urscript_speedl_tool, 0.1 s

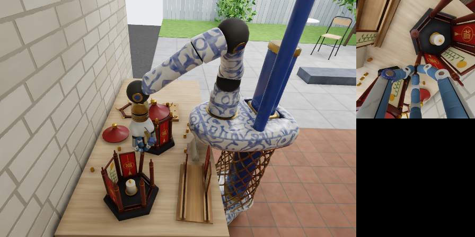R -113 572 566, 0 100 1, -100 0 1, 9, tips 0 -11 147, 11 6 147, -12 7 147. Base. Camera 765, 3 60 80, 100 -4 0

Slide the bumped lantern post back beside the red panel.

speedl(in_tool([0.000, 0.000, 0.000, 0.00, 0.00, 0.00]), a=5)
rq_move(255)
set_thumb([0.000, 0.015, 0.000])
set_index([-0.011, -0.006, 0.000])
set_middle([0.021, -0.007, 0.000])
set_base([0.000, 0.000, 0.00])
